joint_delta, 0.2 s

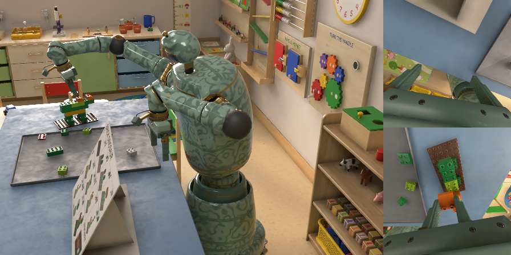R joints 143 46 -126 67 -109 132 -39, 569 -406 157, -25 0 -97, 8 -100 -2, 31. L joints 162 70 -118 131 158 -119 98, 393 300 163, 0 0 -100, 0 -100 0, 110. Torso joints 153. Base. Camera 819 1597 893, -35 -83 -43, -92 39 0

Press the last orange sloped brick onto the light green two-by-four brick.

R476487493455499477445470 L500500500500500500500500 B500500500
